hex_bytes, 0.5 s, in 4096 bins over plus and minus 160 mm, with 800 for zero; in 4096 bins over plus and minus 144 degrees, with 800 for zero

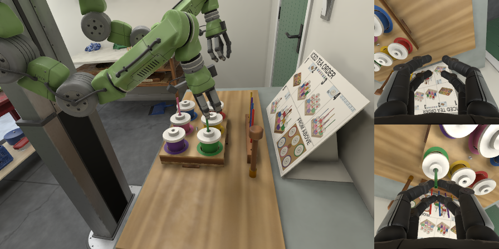R 34 326 551, 25 97 7, -25 0 97, 3, tips 18 -11 146, 18 9 146, -18 7 146, -18 -7 146. L 120 271 908, 20 97 -16, 62 0 78, 20, tips 18 18 146, 18 -18 147, -18 -18 147, -18 17 147. Base. Camera 524, -7 55 83, 99 12 0

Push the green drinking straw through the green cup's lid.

8038027FC802801807F178007C781080084B81980082D80E8007D380E800800800800800800D7B800800800800800800800800800800800800800800800
